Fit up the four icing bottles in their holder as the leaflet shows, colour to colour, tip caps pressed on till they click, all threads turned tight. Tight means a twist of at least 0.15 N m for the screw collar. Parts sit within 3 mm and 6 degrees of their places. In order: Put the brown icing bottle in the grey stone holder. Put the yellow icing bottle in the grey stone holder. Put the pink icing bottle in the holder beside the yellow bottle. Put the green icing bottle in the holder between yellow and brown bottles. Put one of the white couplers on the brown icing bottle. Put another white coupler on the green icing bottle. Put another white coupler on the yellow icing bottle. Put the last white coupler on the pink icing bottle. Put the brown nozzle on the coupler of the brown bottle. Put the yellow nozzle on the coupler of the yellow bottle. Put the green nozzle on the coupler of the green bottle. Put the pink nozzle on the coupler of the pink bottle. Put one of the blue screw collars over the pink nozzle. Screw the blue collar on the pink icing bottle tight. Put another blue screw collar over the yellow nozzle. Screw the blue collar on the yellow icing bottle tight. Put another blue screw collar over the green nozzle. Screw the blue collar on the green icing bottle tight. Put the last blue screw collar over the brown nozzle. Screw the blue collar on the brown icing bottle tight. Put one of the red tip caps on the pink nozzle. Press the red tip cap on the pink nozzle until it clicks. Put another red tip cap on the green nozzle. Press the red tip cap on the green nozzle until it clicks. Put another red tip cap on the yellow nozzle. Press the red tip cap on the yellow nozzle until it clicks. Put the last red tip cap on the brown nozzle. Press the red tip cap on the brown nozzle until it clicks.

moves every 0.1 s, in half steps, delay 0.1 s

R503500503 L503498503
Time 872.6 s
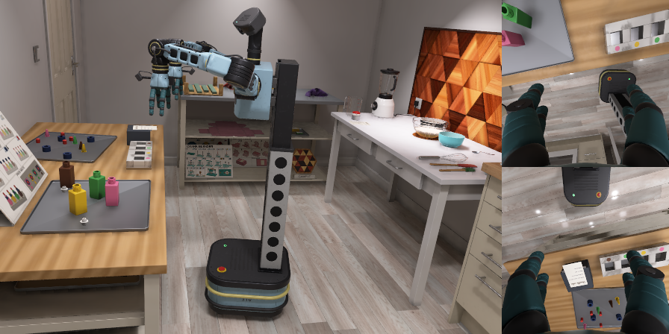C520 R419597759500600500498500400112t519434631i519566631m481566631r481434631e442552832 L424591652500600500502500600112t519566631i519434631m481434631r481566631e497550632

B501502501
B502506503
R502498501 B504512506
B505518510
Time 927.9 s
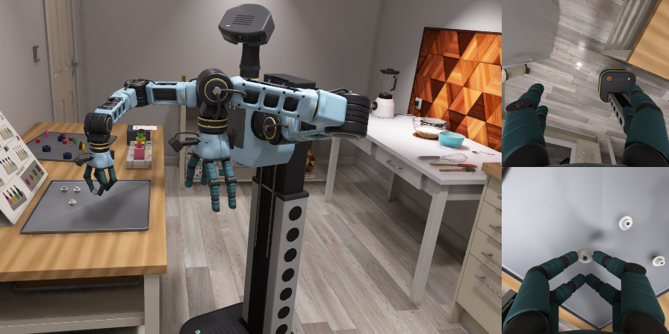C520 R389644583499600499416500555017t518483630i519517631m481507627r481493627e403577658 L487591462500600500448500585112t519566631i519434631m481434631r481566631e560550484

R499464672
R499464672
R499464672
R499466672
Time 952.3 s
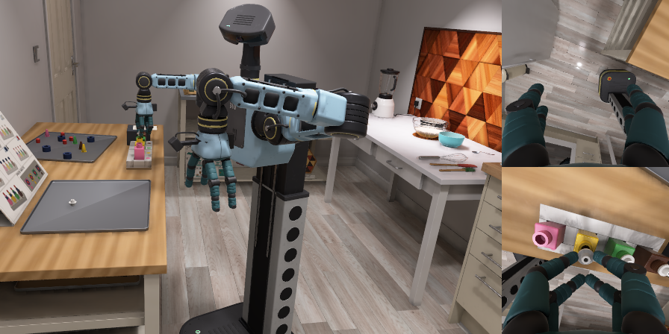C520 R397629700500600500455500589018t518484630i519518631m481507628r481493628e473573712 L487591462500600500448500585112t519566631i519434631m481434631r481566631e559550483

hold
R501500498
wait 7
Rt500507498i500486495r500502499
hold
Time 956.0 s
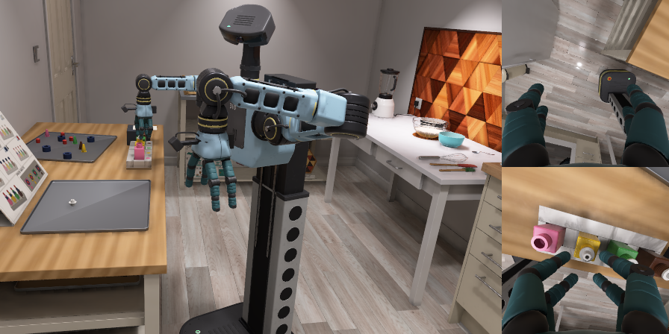C520 R396630698499600501455499589041t518471631i519528631m481522630r481479630e473574712 L487591462500600500448500585112t519566631i519434631m481434631r481566631e559550483

R472476371499496497500m500505501r500495501e428498494
R467498347500494500500m500503501r500497501e410500492
R466512338500492500500e393502480
R465520333498492499500
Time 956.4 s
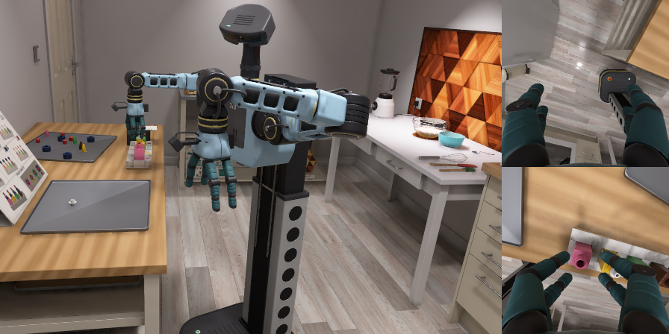C520 R392626678500600501453499588042t518471631i519529631m481528631r481472631e462573711 L487591462500600500448500585112t519566631i519434631m481434631r481566631e559550483

R465526333498492499500m500501500
R467532334497492501500
R467536334497492501500
R467536334497492501500
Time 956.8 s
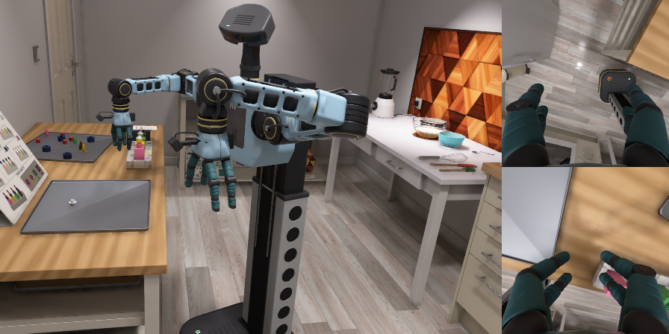C520 R386630650500600501449500586042t518471631i519529631m481529631r481471631e442573706 L487591462500600500448500585112t519566631i519434631m481434631r481566631e559550483

R467536334497492501500
R467536336497492501500
R467538336497492501500e394506380
R469536337497492501500
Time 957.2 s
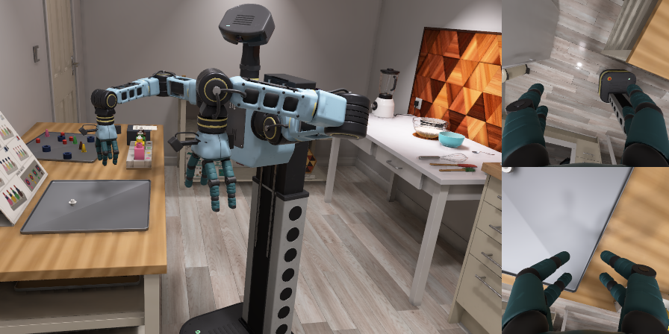C520 R380636623501600501445500584042t518471631i519529631m481529631r481471631e421574691 L487591462500600500448500585112t519566631i519434631m481434631r481566631e559550483

R469536341
R470532352497494503500
R473530367
R477528388497496503500
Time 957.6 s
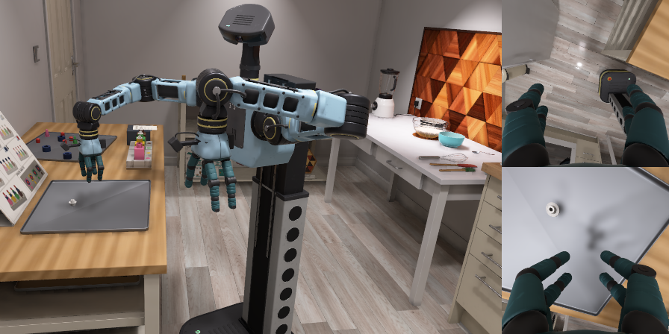C520 R374642597501600501442500582042t518471631i519529631m481529631r481471631e407576669 L487591461500600500448500585112t519566631i519434631m481434631r481566631e560550483

R481528408
R484528432
R489526455499498502500
R493520475
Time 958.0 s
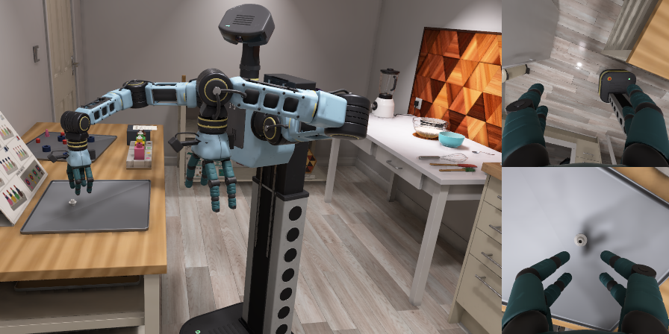C520 R371647582501600500441500581042t518471631i519529631m481529631r481471631e402578652 L487591461500600500448500585112t519566631i519434631m481434631r481566631e560550483

R497512491
hold
R499502502
hold
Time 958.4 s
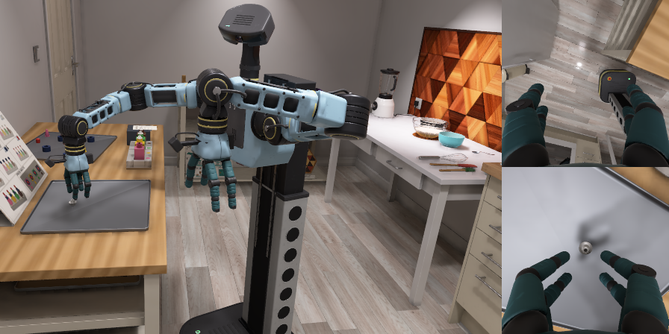C520 R371649580500600500440500580042t518471631i519529631m481529631r481471631e402580648 L487591461500600500448500585112t519566631i519434631m481434631r481566631e560550483

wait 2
R501518503
R501534503
R501544503
R501540503
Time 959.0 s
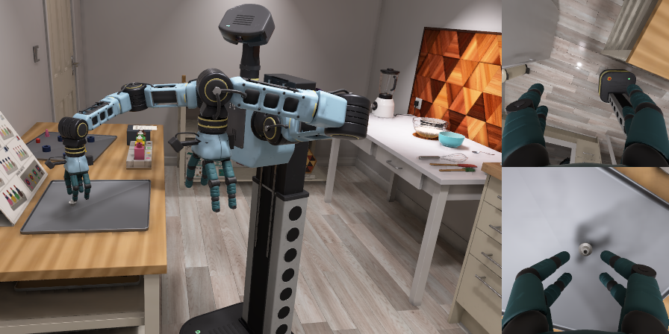C520 R370651580500600500440500580042t518471631i519529631m481529631r481471631e402581648 L487591461500600500448500585112t519566631i519434631m481434631r481566631e560550483

R501526503
hold
hold
hold
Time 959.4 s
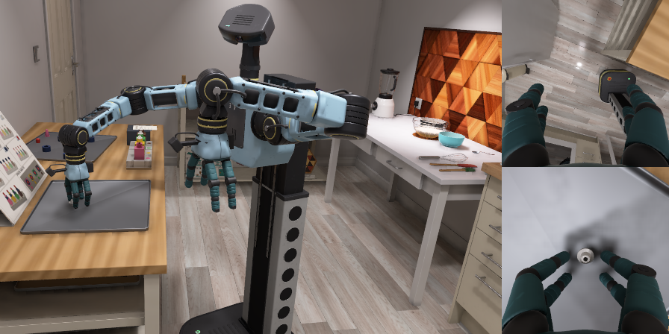C520 R370657580500600500440500580042t518471631i519529631m481529631r481471631e402583647 L487591461500600500448500585112t519566631i519434631m481434631r481566631e560550483

hold
hold
hold
R501498504
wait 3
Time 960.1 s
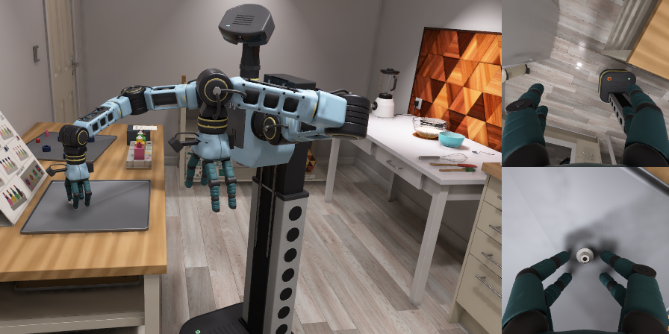C520 R370656580500600500440500580042t518471631i519529631m481529631r481471631e402583647 L487591461500600500448500585112t519566631i519434631m481434631r481566631e560550483

Rt500505500i500494500m500494500r500506500
Rt500512500i500488500m500488500r500512500
Ri500488500m500488500r500513500
Rt500501500i500498500m500498500r500503500
Rt500504499i500492498m500492498r500508498
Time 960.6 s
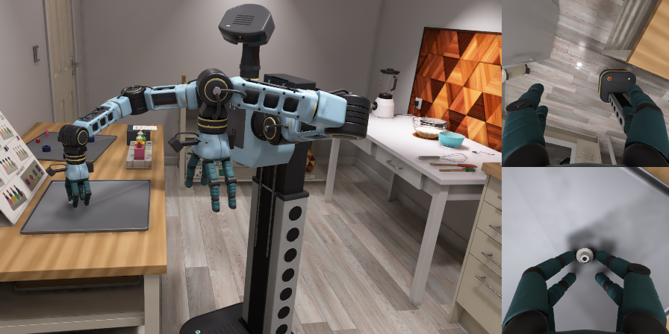C520 R370656580500600500440500580024t518480631i519520631m481521631r481480631e402583647 L487591461500600500448500585112t519566631i519434631m481434631r481566631e560550483

Rt500501500i500498499m500498499r500503499
Rt500506499i500492498m500492498r500508498
Rt500508498i500489497m500490497r500510497
R501496504t500509497i500487496m500489496r500511496
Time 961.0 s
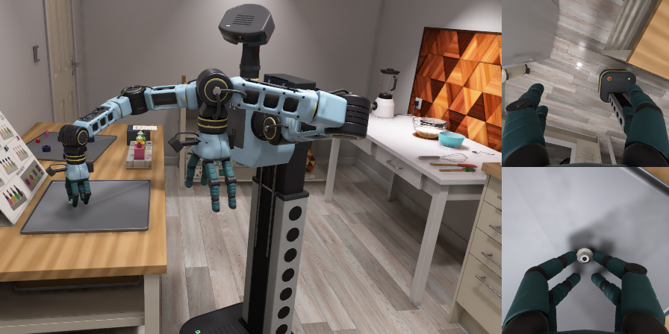C520 R370656580500600500440500580020t518481631i519518630m481516630r481485630e402583647 L487591461500600500448500585112t519566631i519434631m481434631r481566631e560550483

R505478516i500487496m500491497r500509497
R512458535t500509497e500474538
R522446570499502502500i500487495
R530446602500504500500
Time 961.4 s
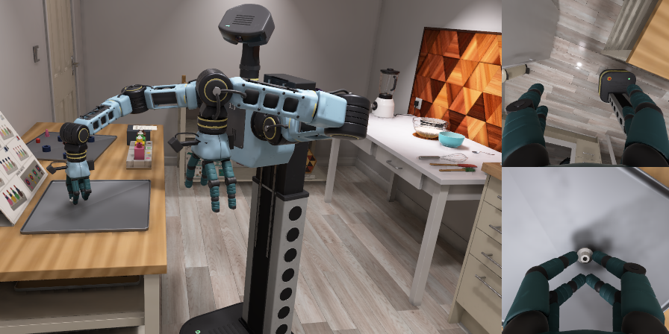C520 R371654582500600500440500580018t518483630i519517631m481507627r481494628e403582650 L487591461500600500448500585112t519566631i519434631m481434631r481566631e560550483

R538450630500506500500
R542454644501506498500
R544456651501508498500
R545456653501508498500
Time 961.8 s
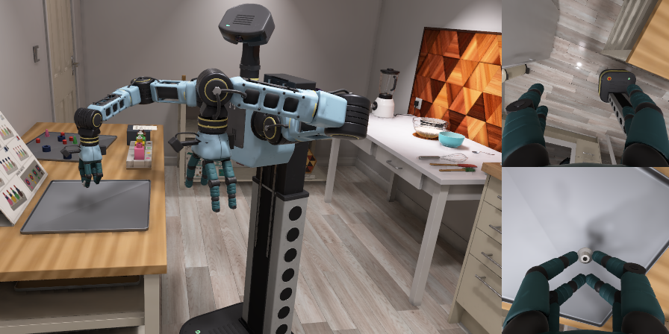C520 R376645600499600499443500582018t518483630i519517631m481507628r481494628e407577670 L487591462500600500448500585112t519566631i519434631m481434631r481566631e560550483

R545456653501508498500
R546454651501508498500
R548454652501508496500
R547454654501508496500
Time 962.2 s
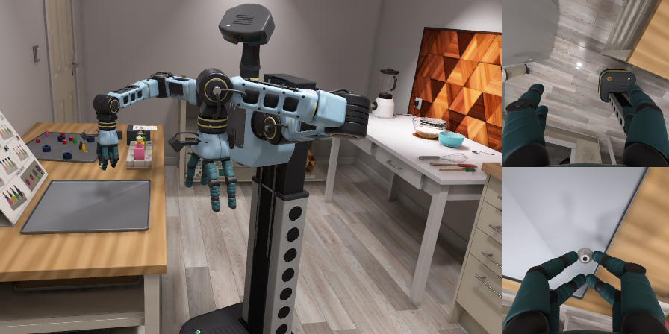C520 R383638625499600499446500584018t518483630i519517631m481507628r481494628e422574692 L487591462500600500448500585112t519566631i519434631m481434631r481566631e560550483

R547456654503508497500e629496582
R545458653503508499500e634500568
R545464647503508499500e631504551
R543470640501508498500e627506537
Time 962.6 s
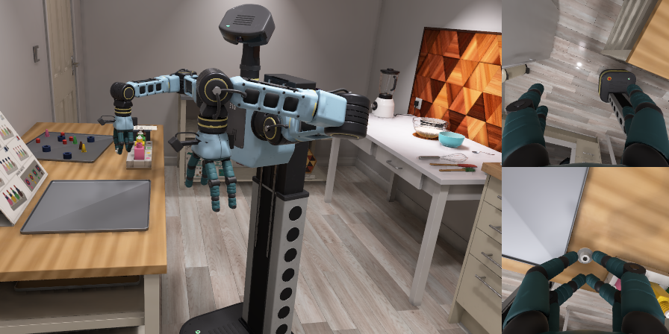C520 R391631649499600499450500587018t518483630i519517631m481507628r481494628e443573706 L487591462500600500448500585112t519566631i519434631m481434631r481566631e559550483

R539478628501506498500e610504525
R535486614501506498500e591504512
R530494596503504499500e572504506
R525502579
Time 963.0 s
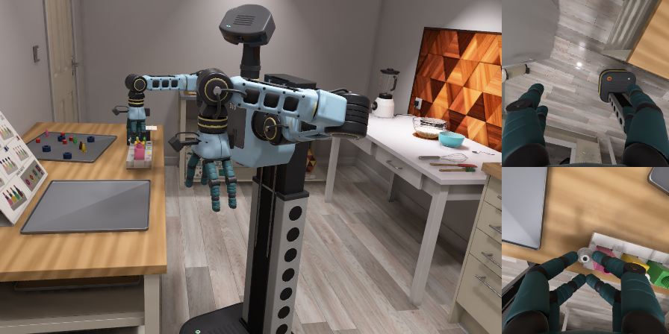C520 R397627671499600499454501589018t518483630i519517631m481507628r481494628e463574711 L487591462500600500448500585112t519566631i519434631m481434631r481566631e559550483

R520510557503502499500
R513514538
R507512519
hold
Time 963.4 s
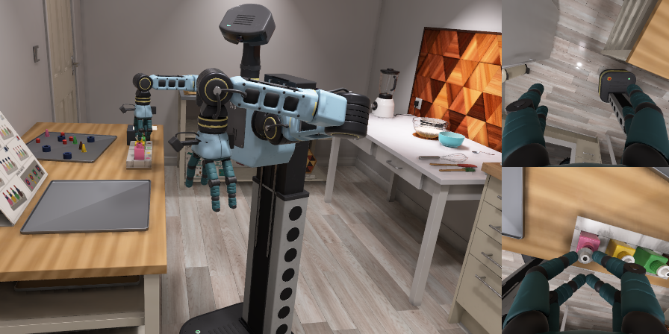C520 R400628682500600499455500589018t518483630i519517631m481507628r481494628e471574712 L487591462500600500448500585112t519566631i519434631m481434631r481566631e559550483

hold
hold
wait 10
R503502499
R503506499
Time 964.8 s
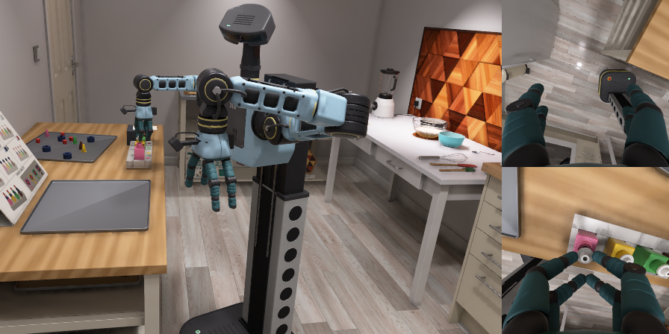C520 R400629683500600500455500589018t518483630i519517631m481507628r481494628e471574712 L487591462500600500448500585112t519566631i519434631m481434631r481566631e559550483

R504510501
R504512501
R504510501
R502508501
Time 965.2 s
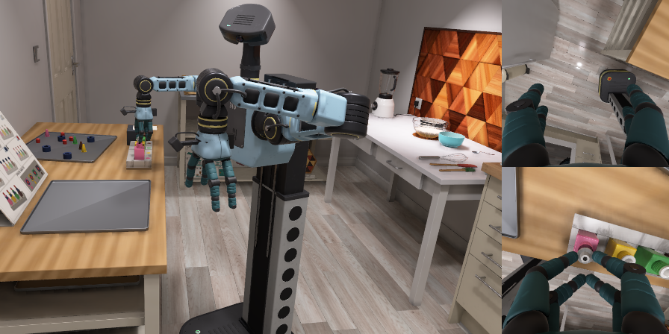C520 R401630682500600500455500589018t518483630i519517631m481507628r481494628e471574712 L487591462500600500448500585112t519566631i519434631m481434631r481566631e559550483

R502506501499500502500
R500506500
R502506501
R502506501
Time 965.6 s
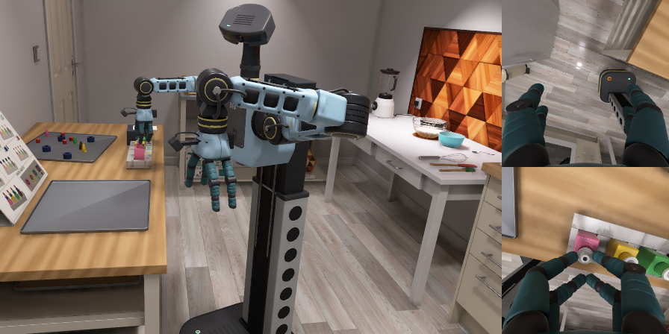C520 R401631682499600500455500589018t518483630i519517631m481507628r481494628e472574712 L487591462500600500448500585112t519566631i519434631m481434631r481566631e559550483

R502506501
R502506501
R502506501
hold
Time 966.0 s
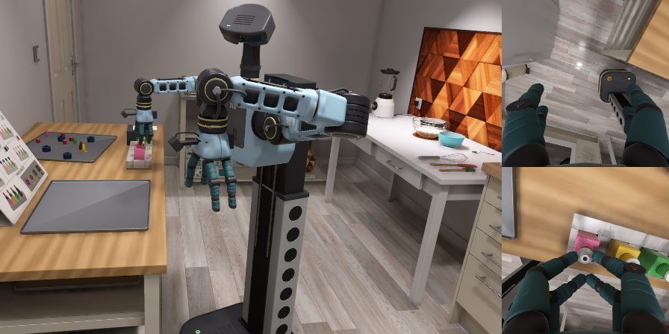C520 R401632682499600500455500589018t518483630i519517631m481507628r481494628e472574712 L487591462500600500448500585112t519566631i519434631m481434631r481566631e559550483

R502504501
hold
hold
hold
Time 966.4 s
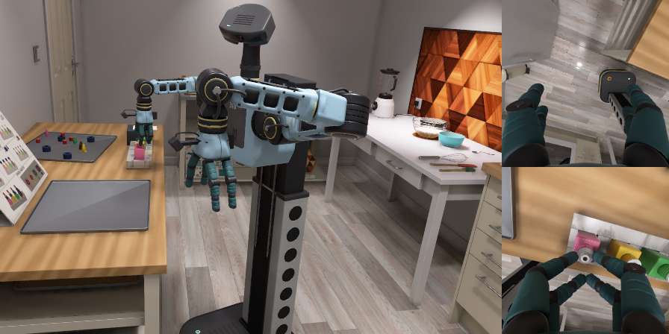C520 R401633682499600500455500589018t518483630i519517631m481507628r481494628e472574712 L487591462500600500448500585112t519566631i519434631m481434631r481566631e559550483

Rt500506498i500489496m500498499
R502498501t500502500i500496499m500499500r500501500
Rt500499500i500501500m500501500r500499500
R502496501t500497500i500503500m500503500r500497500
R502490501t500495500i500505500m500505500r500495500
R502478501t500484500i500516500m500520502r500479502
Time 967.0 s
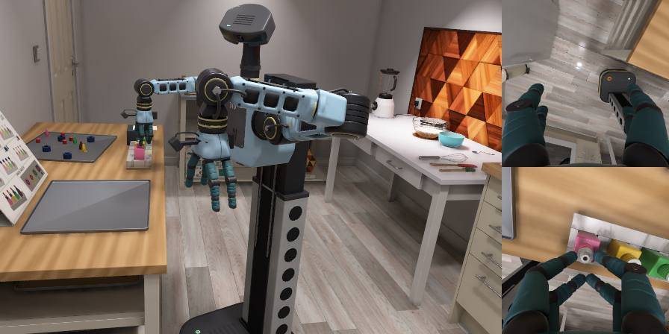C520 R401633682499600500455500589021t518481631i519519631m481508628r481493628e472574712 L487591462500600500448500585112t519566631i519434631m481434631r481566631e559550483

R500458500t500484500i500517500m500524503r500475503
R502434501i500513500m500521502r500477502e496500501
R500410500m500513501r500486501e491502501
R502396501
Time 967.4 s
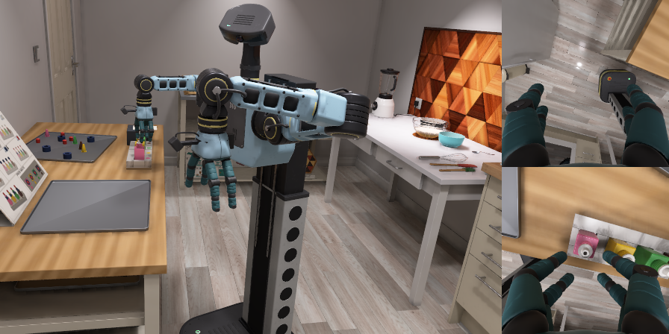C520 R401627682499600500455500589052t518466631i519533631m481529630r481472631e472573712 L487591462500600500448500585112t519566631i519434631m481434631r481566631e559550483

R502398501m500504500r500496500e487484500
R502412501e488468498
R503442499e490468499
R502470501e498476499
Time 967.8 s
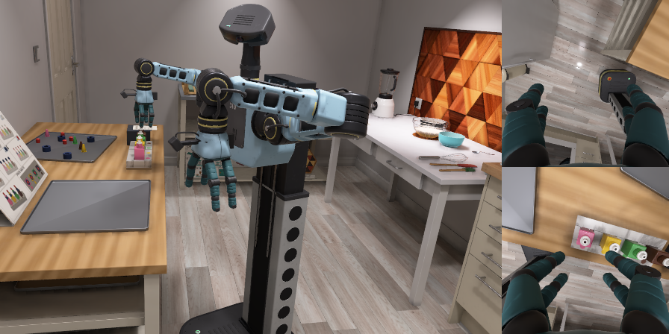C520 R401611682499600499455500589055t518464631i519535631m481535631r481465631e471572712 L487591462500600500448500585112t519566631i519434631m481434631r481566631e559550483

Re500492500
hold
hold
hold
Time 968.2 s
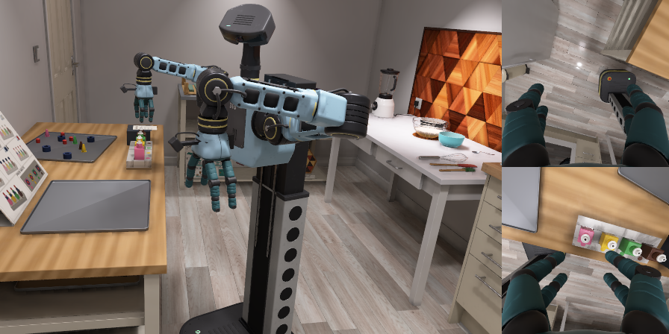C520 R401607682499600500455500589055t518464631i519535631m481536630r481464631e470569712 L487591462500600500448500585112t519566631i519434631m481434631r481566631e559550483

B499499500
B497494501
B494487502
B491480504
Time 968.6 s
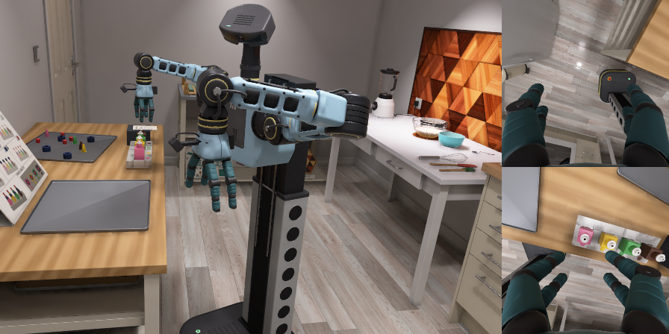C520 R401607683499600500455500589055t518464631i519535631m481536630r481464631e470569712 L488591462500600501448500585112t519566631i519434631m481434631r481566631e559550484

B488474505
B485467506
B482461506
B479455507
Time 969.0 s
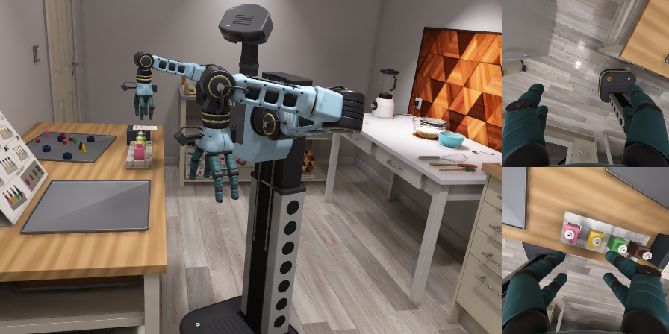C520 R398607694499600500454500589055t518464631i519535631m481536630r481464631e467569723 L488591475500600500447500585112t519566631i519434631m481434631r481566631e560550496

B476450509
B474445510
B473441510
B472438510
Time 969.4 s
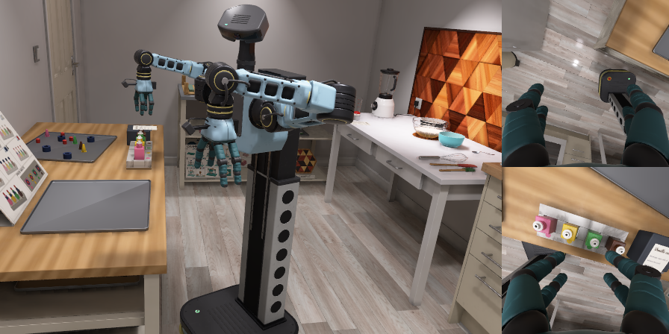C520 R393607714499600500451500587055t518464631i519535631m481536630r481464631e462569743 L489591497500600500445500583112t519566631i519434631m481434631r481566631e560550519

B470435511
B469432512
B468430512
B468430512
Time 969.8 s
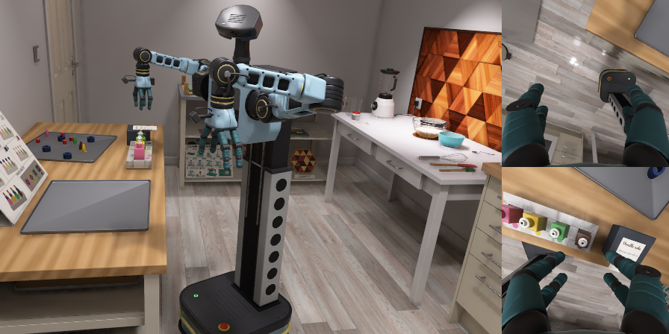C520 R386607740499600500449500586055t518464631i519535631m481536630r481464631e454569770 L488591526500600500442500581112t519566631i519434631m481434631r481566631e559550549

B468430512
B468431512
B469432512
B470435511
